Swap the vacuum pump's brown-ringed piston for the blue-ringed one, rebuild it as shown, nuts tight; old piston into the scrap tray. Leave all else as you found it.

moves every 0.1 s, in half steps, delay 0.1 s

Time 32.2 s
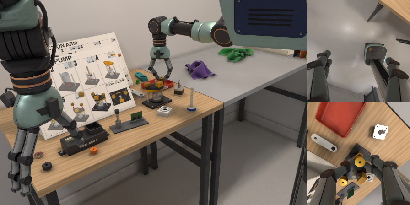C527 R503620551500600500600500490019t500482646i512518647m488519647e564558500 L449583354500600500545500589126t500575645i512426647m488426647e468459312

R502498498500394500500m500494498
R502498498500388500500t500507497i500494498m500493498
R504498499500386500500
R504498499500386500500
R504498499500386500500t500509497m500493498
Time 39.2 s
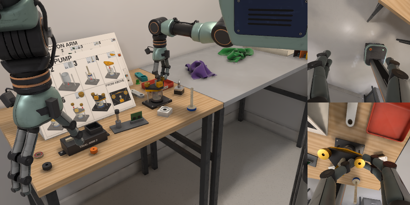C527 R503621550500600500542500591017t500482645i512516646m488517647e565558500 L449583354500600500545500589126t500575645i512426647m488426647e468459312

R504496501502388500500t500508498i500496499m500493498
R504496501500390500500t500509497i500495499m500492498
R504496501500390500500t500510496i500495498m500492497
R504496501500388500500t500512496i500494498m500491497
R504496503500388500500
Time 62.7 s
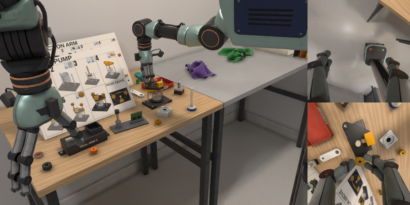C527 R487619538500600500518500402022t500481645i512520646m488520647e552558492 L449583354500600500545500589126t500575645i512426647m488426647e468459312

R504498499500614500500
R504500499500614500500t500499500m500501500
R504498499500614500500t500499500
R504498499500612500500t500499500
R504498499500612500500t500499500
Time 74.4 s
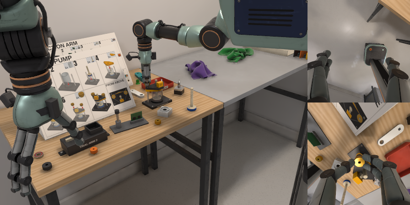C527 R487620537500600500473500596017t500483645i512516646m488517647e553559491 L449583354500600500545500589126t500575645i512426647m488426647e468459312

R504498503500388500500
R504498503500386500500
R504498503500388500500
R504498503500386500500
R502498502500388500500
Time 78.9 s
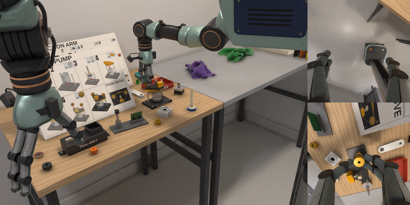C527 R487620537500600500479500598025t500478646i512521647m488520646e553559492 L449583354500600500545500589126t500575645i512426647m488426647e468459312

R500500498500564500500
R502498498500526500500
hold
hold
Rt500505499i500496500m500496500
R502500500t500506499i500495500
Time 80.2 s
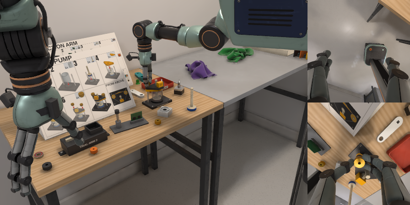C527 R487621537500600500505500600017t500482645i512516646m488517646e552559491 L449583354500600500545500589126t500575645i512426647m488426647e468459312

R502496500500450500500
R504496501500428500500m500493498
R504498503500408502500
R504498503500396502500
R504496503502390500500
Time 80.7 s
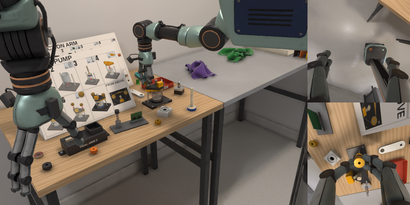C527 R487621537500600500441500581017t500482645i512516646m488516646e553559492 L449583354500600500545500589126t500575645i512426647m488426647e468459312

R502496502502388500500
R502498502500388500500
R502498502500388500500
R502496502500390500500
R502496502500388500500
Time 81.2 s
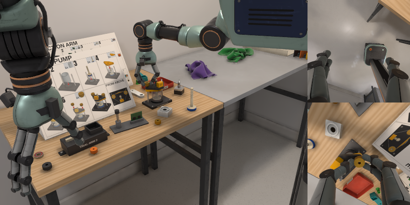C527 R487620537500600500400500493017t500482645i512516646m488516646e553559492 L449583354500600500545500589126t500575645i512426647m488426647e468459312

R502496502500390500500
R502496502500388500500
R502496502502390500500
R500496502502388500500
R500496500500386500500
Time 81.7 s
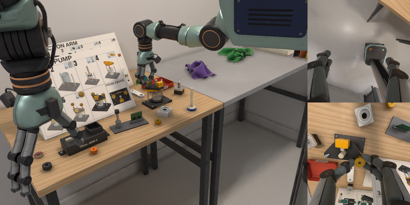C527 R487620538500600500452500413017t500483645i512517647m488517646e553559492 L449583354500600500545500589126t500575645i512426647m488426647e468459312

R500496500500388500500
R500496500500390500500
R500498500502392500500
R502496500502416500500
R502494498500440500500
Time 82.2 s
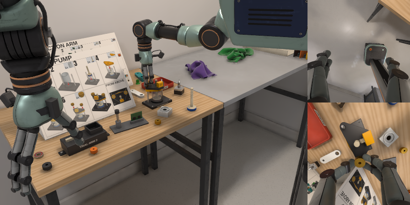C527 R486620538500600500541501409017t500483645i512517647m488517646e552559492 L449583354500600500545500589126t500575645i512426647m488426647e468459312

R502494500500456500500
R502496500500462500500
R502496498500476500500
hold
hold
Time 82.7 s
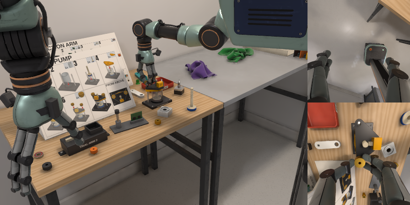C527 R486619538500600500565500424017t500483645i512517647m488517646e552558492 L449583354500600500545500589126t500575645i512426647m488426647e468459312

hold
R502488500t500510497i500491497m500492498
R502478500
R504470499
R513472496
R534480491
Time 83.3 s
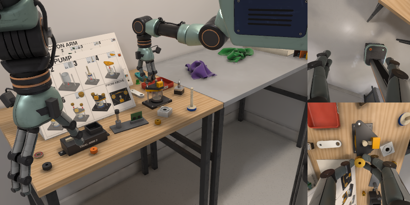C527 R487615538500600500564500423017t500483645i512517647m488517647e553559492 L449583354500600500545500589126t500575645i512426647m488426647e468459312

R559490485500502500500
R586496481500504500500
R602498480500506500500
R610498481500506500500
R614500483498506500500
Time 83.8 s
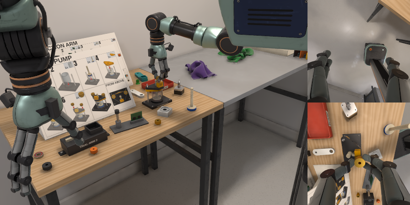C527 R506613534499600501562501421017t500483645i512517646m488517647e578565494 L449583354500600500545500589126t500575645i512426647m488426647e468459311

R609500491498504500500
R600498497498504500500
R588498504498504500500
R579498512498504500500
R564502520498504500500
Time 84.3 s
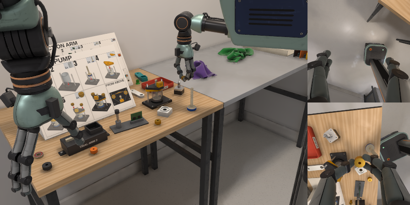C527 R531613532499600501559501419017t500483645i512517646m488517647e608554503 L449583354500600500545500589126t500575645i512426647m488426647e468459312

R555506525
R547516525500504500500
R541528525
R533544519500502500500
R526556514500502500500
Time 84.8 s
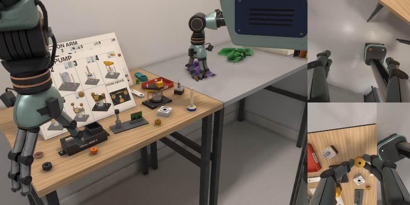C527 R544618539500600500557500418017t500483645i512517646m488517647e616545507 L449583354500600500545500589126t500575645i512426647m488426647e468459312

R519570509500504500500
R513580506500504500500
R506582501502504500500
R504572499
R502552498i500492497m500491497
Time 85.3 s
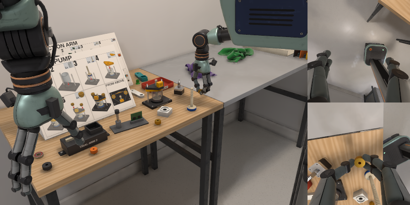C527 R548638541500600500554500416017t500483645i512517646m488517647e611557498 L449583354500600500545500589126t500575645i512426647m488426647e468459312

R502534500
R500514500
R502504498500500500500
hold
hold
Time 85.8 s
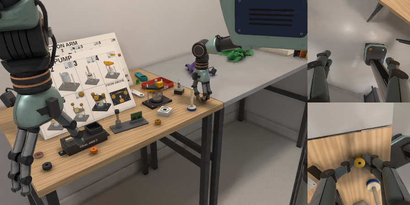C527 R548644541500600500554500416017t500483646i512516646m488516646e608559496 L449583354500600500545500589126t500575645i512426647m488426647e468459312

Rt500508497i500494498m500494498
Rt500503499i500498499m500498499
Rt500499500i500501500m500501500
Rt500498500i500502500m500502500
Rt500497500i500503500m500503500
Rt500496500i500504500m500504500
Rt500488500i500513500m500512500
Rt500481500i500519500m500519500
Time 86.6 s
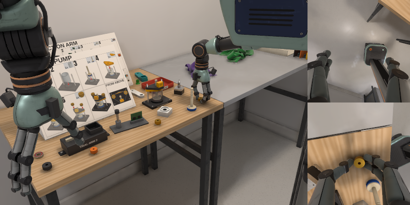C527 R548645541500600500554500416029t500476646i512522646m488522646e608559496 L449583354500600500545500589126t500575645i512426647m488426647e468459312

Rt500476500i500525500m500525500
Rt500474500i500527500m500527500
Rt500474500i500528500m500528500
hold
Rt500489499
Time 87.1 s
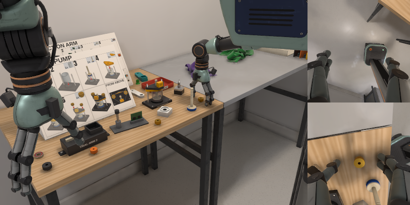C527 R548645541500600500554500416103t500440646i512560647m488560647e608559496 L449583354500600500545500589126t500575645i512426647m488426647e468459312

Rt500495499
hold
hold
hold
hold
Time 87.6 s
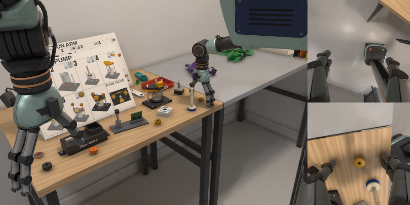C527 R548645541500600500554500416111t500435645i512563647m488563647e608559496 L449583354500600500545500589126t500575645i512426647m488426647e468459312

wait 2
R500494498
R500474500
R502456500500506500500
R502450498500530500500
R500454498500556500500
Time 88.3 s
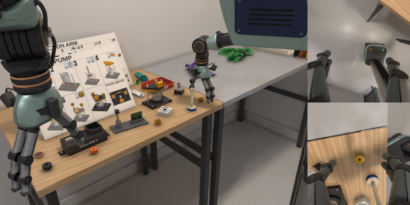C527 R548638541500600500546500411111t500435645i512563647m488563647e612555499 L449583354500600500545500589126t500575645i512426647m488426647e468459312

R500458498500572500500
R498460500500576500500
R496460499500580502500
R492462499500580502500
R488464498498578500500
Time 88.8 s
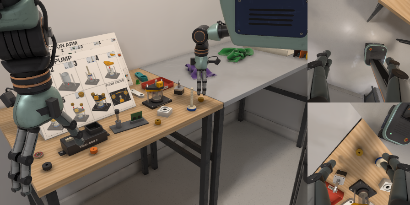C527 R546628541500600501480501402111t500435645i512563647m488563647e615549504 L449583354500600500545500589126t500575645i512426647m488426647e468459312

R484466500498578500500
R480468501500578500500
R476470500500578500500
R472476500500578500500
R467480501500578500500
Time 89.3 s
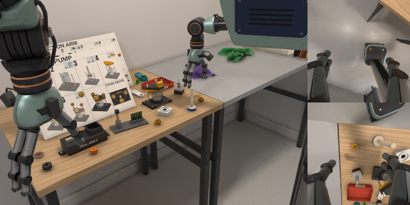C527 R540620541500600500421500438111t500435645i512563647m488563647e611550506 L449583354500600500545500589126t500575645i512426647m488426647e468459312

R465486501500578500500
R465488501500578500500
R465492501500578500500
R464494500500578502500
R464498498502578500500
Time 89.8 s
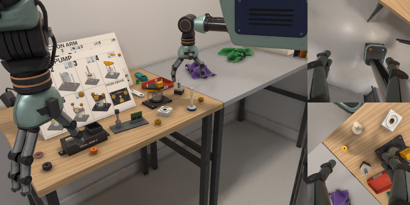C527 R531618542500600500400500504111t500435645i512563647m488563647e601556503 L449583354500600500545500589126t500575645i512426647m488426647e468459312

R464498500502578500500
R464498500500578500500
R463498502500578500500
R464498500500580500500
R464498500502576500500
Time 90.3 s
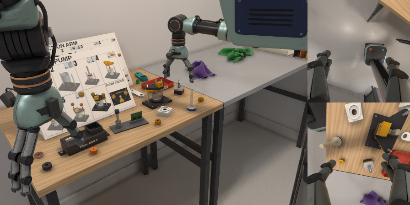C527 R521618542500600500427500568111t500435645i512563647m488563647e588561500 L449583354500600500545500589126t500575645i512426647m488426647e468459312

R464498500502578502500
R464498500500578502500
R465498501500578500500
R464498500500576500500
R464498500500578500500
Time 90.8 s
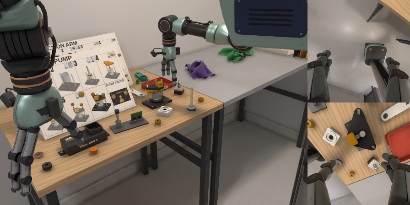C527 R511618543500600500489500599111t500435645i512563647m488563647e577562498 L449583354500600500545500589126t500575645i512426647m488426647e468459312

R464498500502578500500
R464496500502578500500
R464498500500578500500
R465498501500574502500
R467498501502570500500
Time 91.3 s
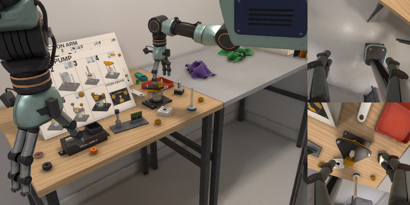C527 R501618543500600500555500583111t500435645i512563647m488563647e566561497 L449583354500600500545500589126t500575645i512426647m488426647e468459312

R472502500502556500500
R476508500500540500500
R484526500500520502500
R492538501
R500544500
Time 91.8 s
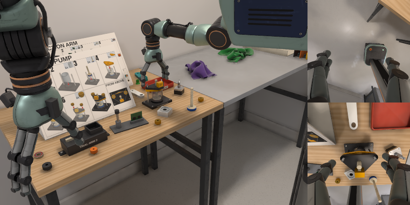C527 R495623543500600500578500563111t500435645i512563647m488563647e559559495 L449583354500600500545500589126t500575645i512426647m488426647e468459312

R500534500
R502520500
R502506500
hold
hold
Rt500510500i500492500m500492500
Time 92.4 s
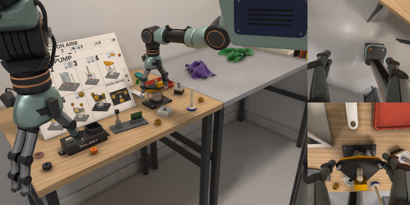C527 R495628544500600500578500563111t500435645i512563647m488563647e557559495 L449583354500600500545500589126t500575645i512426647m488426647e468459312

Rt500513500i500489500m500489500
Ri500489500m500489500
Rt500500501i500501500m500501500
Rt500505501i500498501m500497501
Rt500512502i500494502m500493502
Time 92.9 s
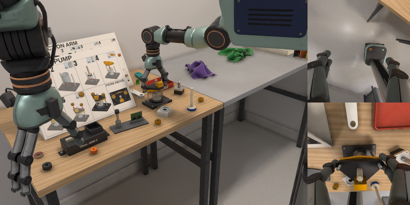C527 R495628544499600500578500563098t500442646i512557647m488557647e557559495 L449583354500600500545500589126t500575645i512426647m488426647e468459312

Rt500512501
Rt500514500i500490500m500489500
Rm500489500
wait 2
R502484498
R502470498
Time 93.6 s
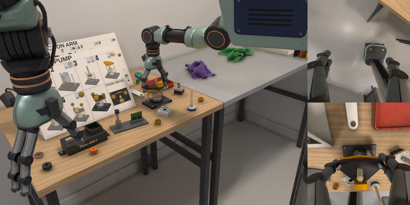C527 R495628543500600500578500563094t500444646i512555647m488555647e558559495 L449583354500600500545500589126t500575645i512426647m488426647e468459312

R502462500500502500500
R502462500
R502462500
R502462500
R502460500
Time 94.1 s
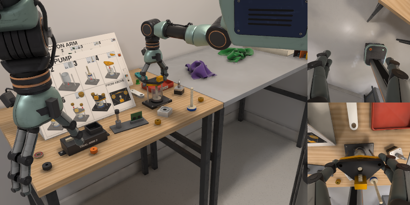C527 R495619543500600500578500562093t500444646i512555647m488555647e559559496 L449583354500600500545500589126t500575645i512426647m488426647e468459312

R506462499
R519470497
R537482494
R556494493
R566504492
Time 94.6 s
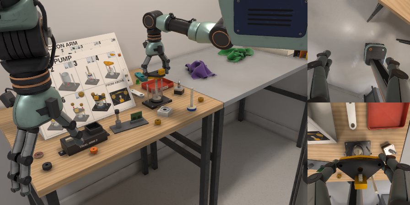C527 R500612543500600500578500562093t500444646i512555647m488555647e567561498 L449583354500600500545500589126t500575645i512426647m488426647e468459312

R568512492
R564518492
R556522493
R550530494
R543536497
